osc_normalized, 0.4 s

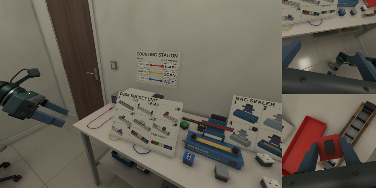R 143 -791 206, 11 -61 -78, -98 -21 2, 44. L 455 225 342, 15 -74 -66, -89 -40 24, 110. Base. Camera 121 -8 564, 91 -8 -41, -9 -100 0

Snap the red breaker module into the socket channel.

[0.000, 0.045, -0.194, -0.004, 0.005, 0.418, 0.30, 0.000, 0.000, 0.000, 0.000, 0.000, 0.000, -1.00, 0.000, 0.000, 0.000]
